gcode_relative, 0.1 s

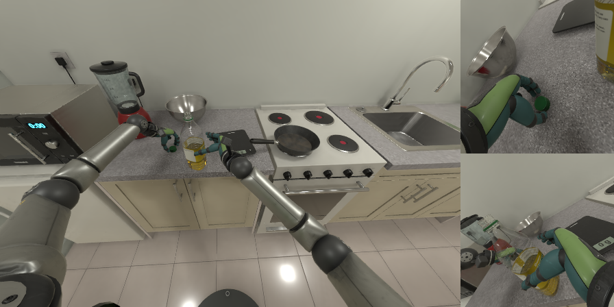R 588 242 140, 11 95 -28, 99 -8 10, 96, tips 15 -12 123, 21 106 124, 4 106 125, -13 107 122, -28 104 102. L 658 456 23, 0 -1 -100, -97 24 0, 45, tips 15 -18 124, 24 -79 125, 6 -78 125, -10 -40 65, -21 -39 59. Camera 131 19 547, 71 17 -68, 23 -97 0

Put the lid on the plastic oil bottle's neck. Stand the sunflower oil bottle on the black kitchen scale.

T1 G91 G1 X1.3 Y8.1 Z0.0
T2 G91 G1 X0.1 Y-0.3 Z-2.0 A0.0 B0.0 C0.0 S47.6
T2 M100 (thumb) 0.2 2.4 -0.3
T2 M100 (middle) -0.2 -1.2 -0.4
T2 M100 (ring) 0.0 0.0 1.0
